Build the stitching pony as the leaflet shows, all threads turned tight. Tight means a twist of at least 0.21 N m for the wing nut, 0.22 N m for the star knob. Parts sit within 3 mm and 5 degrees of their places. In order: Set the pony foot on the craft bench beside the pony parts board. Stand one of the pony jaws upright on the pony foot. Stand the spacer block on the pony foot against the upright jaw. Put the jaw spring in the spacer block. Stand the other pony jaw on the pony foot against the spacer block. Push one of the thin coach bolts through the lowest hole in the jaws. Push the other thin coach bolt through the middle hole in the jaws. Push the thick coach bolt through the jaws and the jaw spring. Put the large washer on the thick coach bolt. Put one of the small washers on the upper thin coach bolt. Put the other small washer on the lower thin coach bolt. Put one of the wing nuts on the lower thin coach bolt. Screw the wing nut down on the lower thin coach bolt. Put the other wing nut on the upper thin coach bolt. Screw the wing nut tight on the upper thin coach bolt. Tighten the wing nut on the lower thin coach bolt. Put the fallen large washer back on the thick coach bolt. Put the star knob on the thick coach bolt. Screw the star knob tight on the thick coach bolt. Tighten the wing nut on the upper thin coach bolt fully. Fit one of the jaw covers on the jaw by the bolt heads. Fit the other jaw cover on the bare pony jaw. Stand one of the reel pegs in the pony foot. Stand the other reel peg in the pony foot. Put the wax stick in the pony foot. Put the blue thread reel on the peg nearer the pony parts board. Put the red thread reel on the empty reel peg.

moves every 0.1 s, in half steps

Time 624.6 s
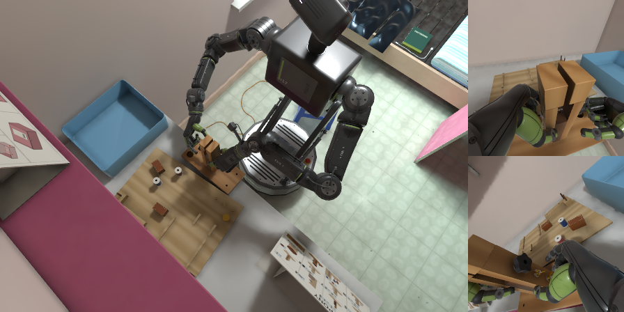C569 R468788374559527424419525447036t515511624i515581625m507543574r490540566l478539559e482774496 L482780356454582535560499580032t514488624i516426626m507455563r490457556l478458551e585752321

R482484517 L507498495t500507500i500491500m500501502r500501502l500501501
R493490510 L517492489t500508500i499488500m500501506r500500504l501502503
L527486483t501506500i499491500r500501503l501502506
L536486479t501501500m500500506r500501506l500501503
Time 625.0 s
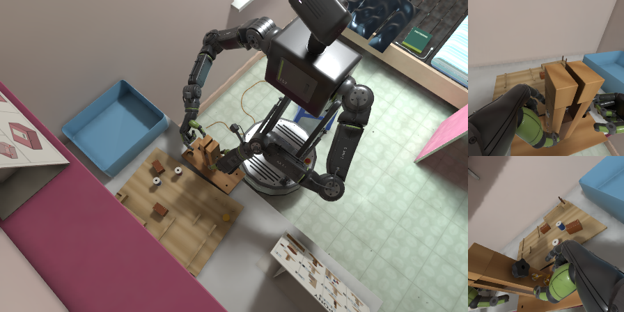C569 R465786376559526424419525447036t515511624i515581625m507543574r490540566l478539559e480771498 L484779354454582535560500580045t515495624i516414626m507456568r490458559l478460554e589752319

L531490480t500498500i499499500m500500506l500500502e531486485
Re494496499 L517494489r500500503l500500502
Lt500498500r500500502
L502498501r500500502
